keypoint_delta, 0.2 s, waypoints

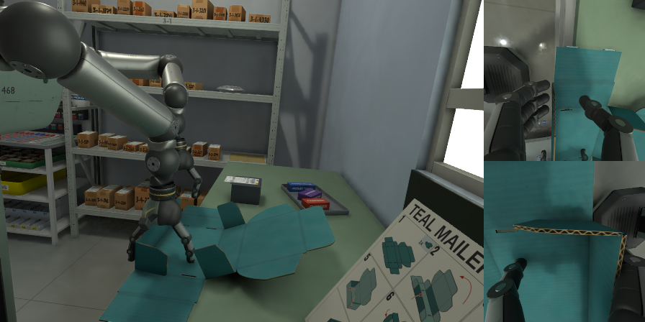R -165 401 659, 1 100 0, -99 2 12, 121, tips 0 -71 145, 23 68 147, 0 68 147, -23 68 147. L -164 342 927, 17 98 -3, 98 -17 -12, 47, tips 0 33 145, 23 -31 147, 0 -31 147, -23 -32 147. Base. Camera 1218, 2 23 97, 100 -7 0

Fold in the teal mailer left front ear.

R502507499481502501511497498t500507502i500499500m500499500r500499500 L561522469481508504488497503t500500500i500499501m500499500r500500500 B500500500
